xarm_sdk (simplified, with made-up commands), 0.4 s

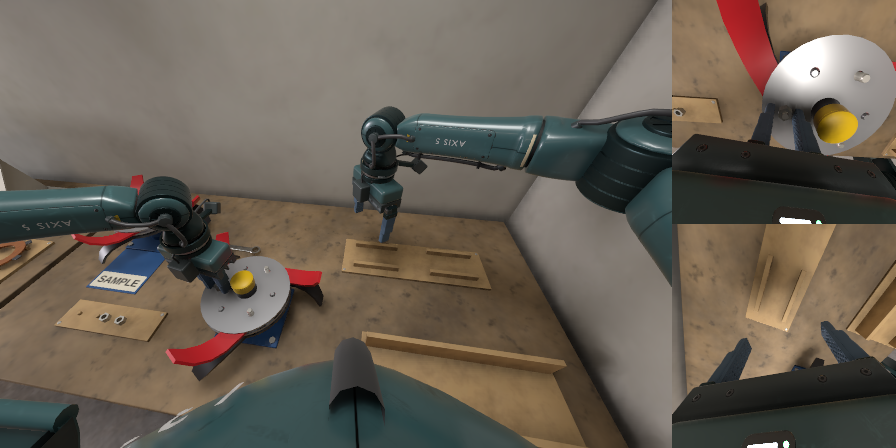R 511 -51 166, 0 1 -100, -87 -49 0, 98. L 359 261 114, 1 0 -100, -24 -97 0, 26. Base. Camera 112 5 528, 73 4 -68, 6 -100 0
right.set_servo_cartesian([510.7, -50.7, 165.9, -179.8, 0.2, -60.7])
right.set_gripper_position(758)
left.set_servo_cartesian([359.1, 261.5, 113.9, -179.7, -0.4, -14.1])
left.set_gripper_position(202)
base.move(0.0, 0.0, 0.0)

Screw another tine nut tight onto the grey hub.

right.set_servo_cartesian([510.7, -50.7, 165.9, -179.8, 0.3, -60.7])
left.set_servo_cartesian([359.2, 260.5, 119.9, -179.6, -0.3, -14.3])
